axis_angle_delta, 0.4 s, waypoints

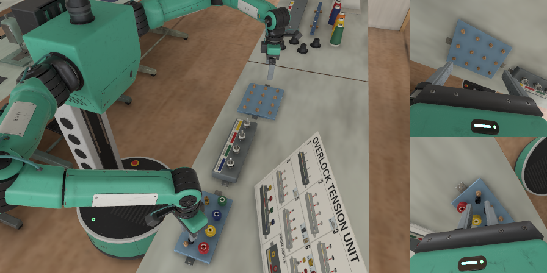R 589 -391 70, 0 -1 -100, -88 48 0, 27. L 627 346 169, 0 0 -100, 27 -96 0, 110. Base. Camera 799 -753 848, -28 66 -70, 93 37 -2

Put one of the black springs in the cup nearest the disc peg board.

right position: 0.1 0.0 -3.6
left position: 0.0 0.0 0.0; rotation: 0.98 -0.04 0.19 0.1
